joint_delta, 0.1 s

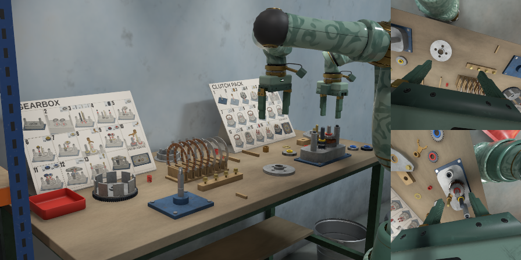R joints 90 28 -95 115 115 -103 40, 383 -75 170, -1 0 -100, -99 17 1, 60. L joints 115 63 -114 127 120 -95 90, 379 275 218, 1 0 -100, 0 100 0, 110. Torso joints 358. Base. Camera -457 1378 466, 72 -66 -22, -67 -74 0

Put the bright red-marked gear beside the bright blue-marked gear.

R503485496496501503521500 B500500500
